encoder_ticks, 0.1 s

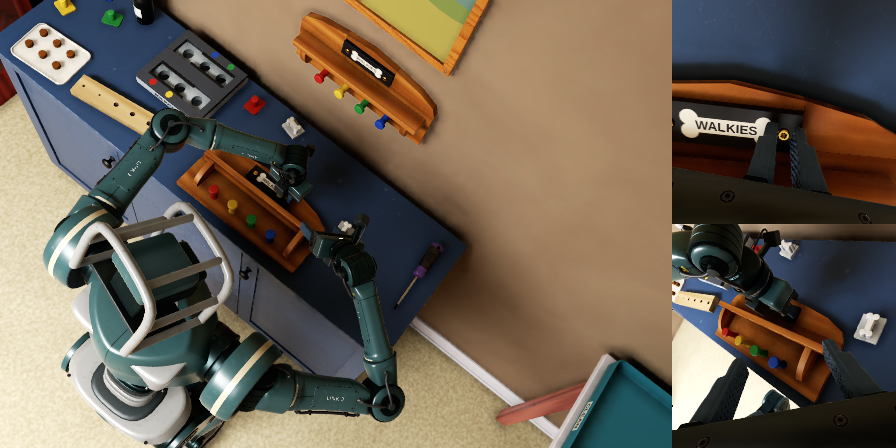R joints 55 52 -34 124 -93 76 27, 436 -123 218, 35 65 -68, 63 -70 -34, 75. L joints 93 11 -106 72 -82 77 53, 526 31 37, 0 0 -100, -10 -99 0, 15. Torso joints 332. Base. Camera -149 -333 1671, 39 12 -91, 61 -78 16
2669,2642,1661,3462,990,2909,2351,75,3110,2179,847,2864,1114,2923,2650,15,332,0,0,2048

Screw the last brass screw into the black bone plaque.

2669,2642,1661,3462,990,2909,2351,75,3109,2179,847,2864,1114,2922,2647,0,332,0,0,2048
